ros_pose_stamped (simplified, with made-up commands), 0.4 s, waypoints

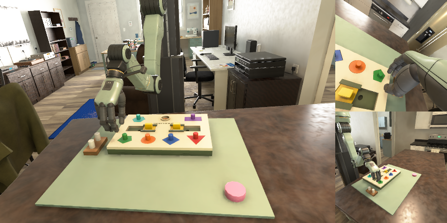R 606 -73 96, -1 1 -100, 98 -19 -1, 35, tips 19 29 149, 31 83 150, 9 83 150, -13 48 79. Base. Camera 1224 211 426, -90 -14 -41, -12 99 -7
pose: {position: {x: 0.6059, y: -0.0733, z: 0.0957}, orientation: {x: -0.772, y: -0.635, z: 0.002, w: 0.005}}
gripper: {position: 0.0350}
thumb: {thumb_x: 0.0193, thumb_y: 0.0289, thumb_z: 0.1487}
index: {index_x: 0.0305, index_y: 0.0832, index_z: 0.1499}
middle: {middle_x: 0.0087, middle_y: 0.0828, middle_z: 0.1501}
ring: {ring_x: -0.0133, ring_y: 0.0482, ring_z: 0.0791}
base: {forward: 0.0000, left: 0.0000, turn_left: 0.000}

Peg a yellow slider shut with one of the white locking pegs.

pose: {position: {x: 0.6495, y: -0.1472, z: 0.0933}, orientation: {x: -0.824, y: -0.567, z: 0.002, w: 0.000}}
gripper: {position: 0.0354}
thumb: {thumb_x: 0.0195, thumb_y: 0.0290, thumb_z: 0.1487}
index: {index_x: 0.0305, index_y: 0.0833, index_z: 0.1499}
middle: {middle_x: 0.0086, middle_y: 0.0828, middle_z: 0.1500}
ring: {ring_x: -0.0133, ring_y: 0.0485, ring_z: 0.0790}
